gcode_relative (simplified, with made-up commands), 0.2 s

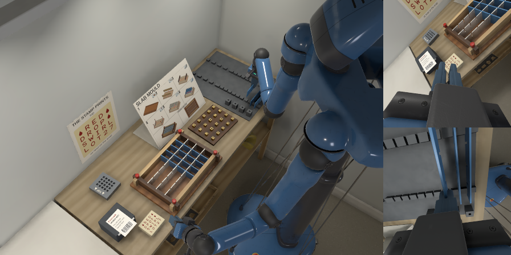R 135 -595 113, 2 -2 -100, -84 55 -3, 3. L 542 290 251, 49 -66 -57, -82 -14 -55, 10. Base. Camera 484 873 1580, 0 -62 -79, -100 -2 2

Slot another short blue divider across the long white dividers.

T1 G91 G1 X21.8 Y30.0 Z20.9 A-1.2 B-1.0 C4.4 S0.2
